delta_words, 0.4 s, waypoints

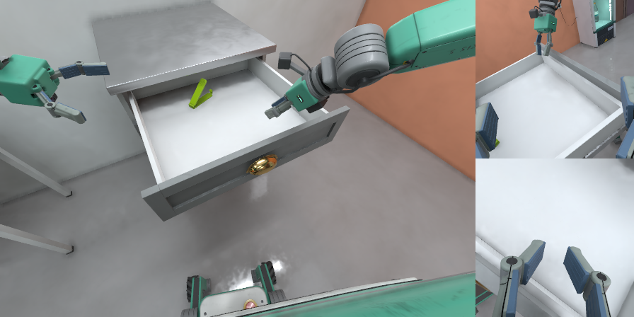R 95 323 407, -50 78 37, 57 -2 82, 25. L -268 214 326, 97 23 6, 4 9 -99, 116. Base. Camera 465, 0 79 61, 100 0 0

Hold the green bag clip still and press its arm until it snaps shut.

R left 3 down 57 near 4 cw 1 close 24 L near 1 tipaway 0 B500500500
